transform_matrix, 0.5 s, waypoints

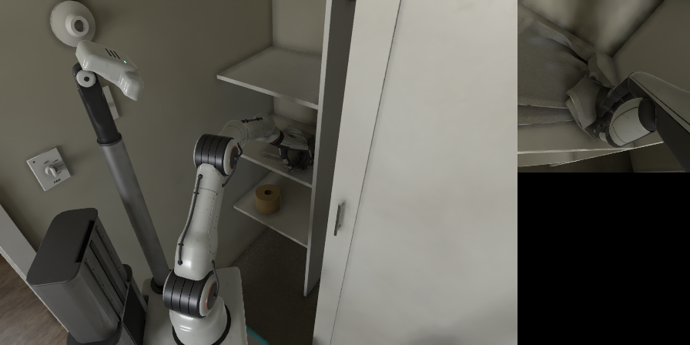R 469 635 879, 10 -2 -99, 93 36 9, 14, tips 21 49 177, 30 86 178, 6 82 178, -18 84 173, -39 87 155. Camera 206 -502 1798, 7 77 -64, 99 -13 -4
matrix: -0.352 0.930 0.104 0.469 0.934 0.356 -0.015 0.635 -0.051 0.092 -0.994 0.879; gripper: 0.014; thumb: 0.021 0.049 0.177; index: 0.030 0.086 0.178; middle: 0.006 0.082 0.178; ring: -0.018 0.084 0.173; little: -0.039 0.087 0.155

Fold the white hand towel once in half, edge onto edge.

matrix: -0.353 0.929 0.106 0.470 0.934 0.357 -0.016 0.634 -0.053 0.093 -0.994 0.876; gripper: 0.000; thumb: 0.021 0.058 0.177; index: 0.030 0.074 0.178; middle: 0.006 0.071 0.178; ring: -0.018 0.074 0.173; little: -0.039 0.077 0.155
